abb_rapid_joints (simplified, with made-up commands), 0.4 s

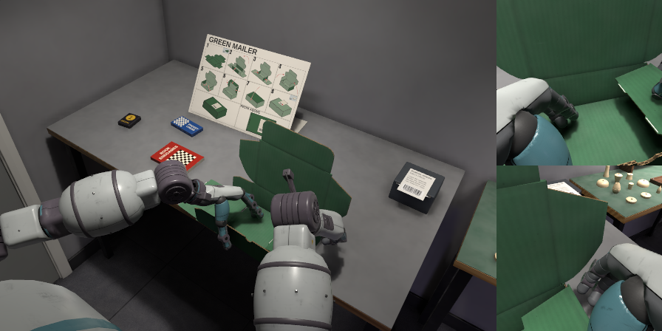R joints 29 16 -26 102 2 -86 86, 703 -113 78, 20 40 -89, 64 -74 -19, 76, tips 22 12 153, 30 112 154, 6 104 154. L joints 27 30 -35 101 34 -54 45, 648 63 31, -2 -48 -88, -100 3 1, 119, tips 23 9 152, 30 -130 154, 6 -130 155. Torso joints 562. Base. Camera 51 -365 900, 62 43 -66, 58 -82 2
T_ROB_R: MoveAbsJ [28.6,16.2,-26.3,102.2,1.8,-86.5,86.5], v10, fine, tool0;
T_ROB_R: g_MoveTo 76.2;
T_ROB_R: Set_thumb [22.2,11.6,152.7];
T_ROB_R: Set_index [29.8,112.4,154.4];
T_ROB_R: Set_middle [5.9,104.0,154.4];
T_ROB_L: MoveAbsJ [27.0,30.4,-35.4,101.3,33.6,-53.5,45.4], v10, fine, tool0;
T_ROB_L: g_MoveTo 118.7;
T_ROB_L: Set_thumb [23.4,9.2,151.6];
T_ROB_L: Set_index [29.8,-129.6,153.5];
T_ROB_L: Set_middle [6.0,-130.2,154.5];
Set_torso [562.0];
Set_base [0.0,0.0,0.0];

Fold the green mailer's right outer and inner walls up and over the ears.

T_ROB_R: MoveAbsJ [34.8,10.4,-29.9,94.5,-5.3,-104.0,89.1], v80, fine, tool0;
T_ROB_R: g_MoveTo 66.1;
T_ROB_R: Set_thumb [21.1,18.6,152.8];
T_ROB_R: Set_index [29.3,113.0,154.7];
T_ROB_R: Set_middle [5.9,96.0,154.5];
T_ROB_L: MoveAbsJ [27.7,30.2,-35.7,100.4,34.8,-54.6,45.2], v20, fine, tool0;
T_ROB_L: g_MoveTo 117.1;
T_ROB_L: Set_thumb [23.6,8.7,151.7];
T_ROB_L: Set_index [30.4,-129.2,153.3];
T_ROB_L: Set_middle [3.7,-128.0,155.5];
Set_torso [561.0];
Set_base [0.1,0.0,0.0];
